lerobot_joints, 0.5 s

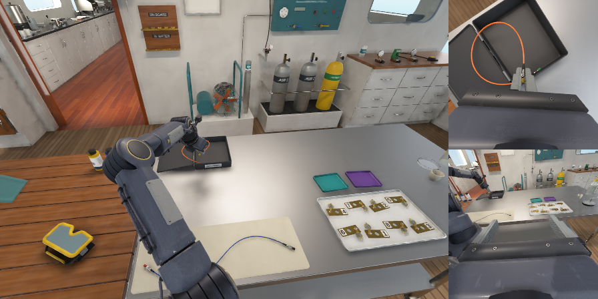R joints 51 -9 -1 130 56 90 42, 299 -226 284, 48 86 -19, 88 -48 2, 110. L joints 95 44 58 64 141 -48 -25, 352 760 96, 43 21 -88, 42 -91 -1, 6. Torso joints 523. Base. Head 56 38. Camera 19 73 699, 44 65 -62, 83 -56 0
{"right_j1.pos": 50.8, "right_j2.pos": -8.7, "right_j3.pos": -0.9, "right_j4.pos": 130.3, "right_j5.pos": 56.3, "right_j6.pos": 89.8, "right_j7.pos": 41.7, "right_grip.pos": 100, "left_j1.pos": 95.5, "left_j2.pos": 43.7, "left_j3.pos": 57.8, "left_j4.pos": 64.3, "left_j5.pos": 141.3, "left_j6.pos": -47.6, "left_j7.pos": -24.7, "left_grip.pos": 6, "t1.pos": 523.0, "forward.pos": 0.0, "left.pos": 0.0, "turn_left.pos": 0.0, "pan.pos": 56.1, "tilt.pos": 38.1}

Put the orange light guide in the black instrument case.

{"right_j1.pos": 50.9, "right_j2.pos": -8.7, "right_j3.pos": -0.9, "right_j4.pos": 130.3, "right_j5.pos": 56.3, "right_j6.pos": 89.8, "right_j7.pos": 41.7, "right_grip.pos": 100, "left_j1.pos": 95.0, "left_j2.pos": 45.7, "left_j3.pos": 59.5, "left_j4.pos": 62.4, "left_j5.pos": 140.5, "left_j6.pos": -49.9, "left_j7.pos": -31.6, "left_grip.pos": 0, "t1.pos": 523.0, "forward.pos": -0.1, "left.pos": 0.1, "turn_left.pos": 0.0, "pan.pos": 56.1, "tilt.pos": 38.1}
